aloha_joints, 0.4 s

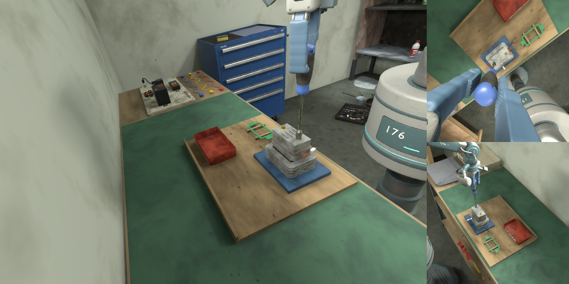R joints 12 12 107 0 61 -130, 492 -97 1160, -1 1 -100, -88 -47 0, 33. Torso joints 243. Base. Camera 862 238 1317, -29 -77 -57, -87 46 -16
[0.210, 0.213, 1.867, 0.005, 1.068, -2.271, 0.36, 0.243, 0.000, 0.000, 0.000]

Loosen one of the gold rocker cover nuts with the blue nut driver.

[0.212, 0.227, 1.845, -0.006, 1.070, -2.908, 0.19, 0.243, 0.000, 0.000, 0.000]
